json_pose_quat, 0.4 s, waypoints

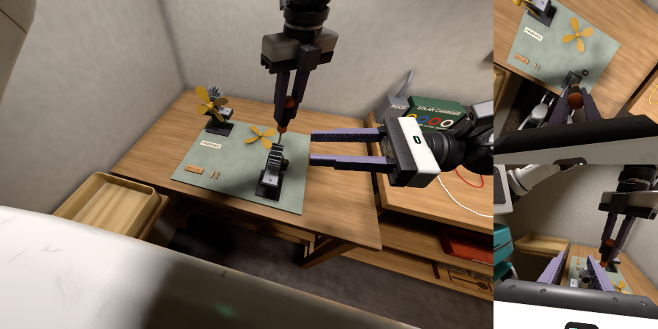R 410 -55 294, -1 97 -23, 100 1 0, 56. L 513 21 285, 0 -1 -100, 59 -80 0, 28. Base. Head 15 53. Camera 141 19 555, 58 16 -80, 26 -97 0
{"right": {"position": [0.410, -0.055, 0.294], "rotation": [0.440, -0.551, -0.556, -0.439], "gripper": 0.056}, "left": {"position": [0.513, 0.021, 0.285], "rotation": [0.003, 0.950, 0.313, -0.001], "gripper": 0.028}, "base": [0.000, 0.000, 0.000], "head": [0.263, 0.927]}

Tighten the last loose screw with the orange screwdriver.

{"right": {"position": [0.410, -0.055, 0.293]}, "left": {"position": [0.514, 0.022, 0.283], "rotation": [0.003, 0.772, 0.636, -0.001], "gripper": 0.019}}
